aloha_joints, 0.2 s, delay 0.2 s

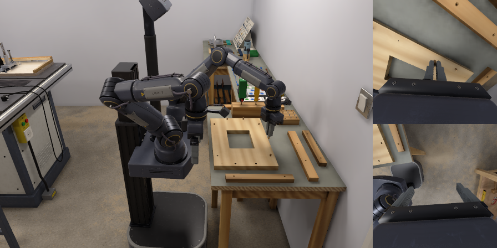R joints -30 -28 -41 91 -39 104 -20, 206 -484 271, 0 0 -100, 0 -100 0, 110. L joints -34 55 -2 63 -16 73 65, 525 -64 90, 0 0 -100, 45 -89 0, 6. Torso joints 456. Base. Camera 260 -1264 810, -9 86 -49, 100 10 -2
[-0.593, 0.957, -0.038, 1.106, -0.278, 1.280, 1.142, 0.06, -0.518, -0.494, -0.710, 1.587, -0.687, 1.818, -0.354, 1.00, 0.456, 0.000, 0.000, 0.000]

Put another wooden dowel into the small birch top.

[-0.740, 1.062, -0.013, 1.000, -0.254, 1.324, 1.250, 0.00, -0.518, -0.493, -0.709, 1.587, -0.686, 1.819, -0.354, 1.00, 0.456, 0.000, 0.000, 0.000]
